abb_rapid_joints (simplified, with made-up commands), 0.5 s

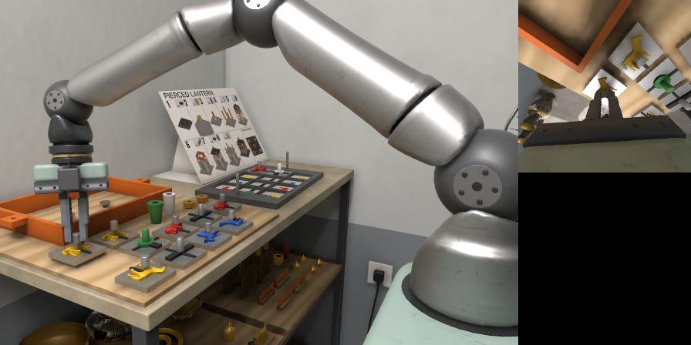R joints 9 53 30 73 -14 66 -115, 640 118 52, -15 15 -98, -73 -69 0, 12. Torso joints 477. Base. Camera 52 559 328, 46 -86 -24, -88 -47 1
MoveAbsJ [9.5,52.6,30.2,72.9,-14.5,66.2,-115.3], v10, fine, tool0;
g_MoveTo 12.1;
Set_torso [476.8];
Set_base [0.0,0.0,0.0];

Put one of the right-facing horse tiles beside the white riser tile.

MoveAbsJ [16.6,43.1,29.0,77.3,-8.7,68.1,-107.4], v300, fine, tool0;
g_MoveTo 0.2;
Set_base [-0.1,0.0,0.0];
